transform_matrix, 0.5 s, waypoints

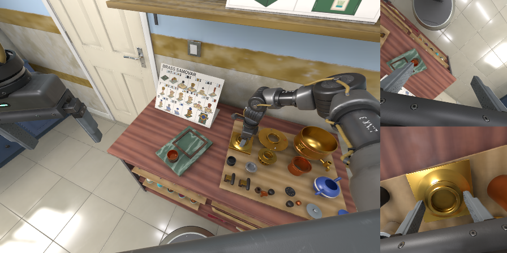R 564 -364 856, 0 0 -100, 87 -50 0, 73. L 325 207 1302, 0 0 -100, 0 100 0, 110. Camera 126 -10 1537, 64 -9 -77, -13 -99 0
right matrix: 0.496 0.868 0.000 0.564 0.868 -0.496 -0.003 -0.364 -0.003 0.001 -1.000 0.856; gripper: 0.073
left matrix: -1.000 0.000 0.000 0.325 0.000 1.000 0.000 0.207 0.000 0.000 -1.000 1.302; gripper: 0.110

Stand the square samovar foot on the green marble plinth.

right matrix: 0.507 0.862 0.000 0.565 0.862 -0.507 -0.003 -0.358 -0.003 0.001 -1.000 0.867; gripper: 0.045
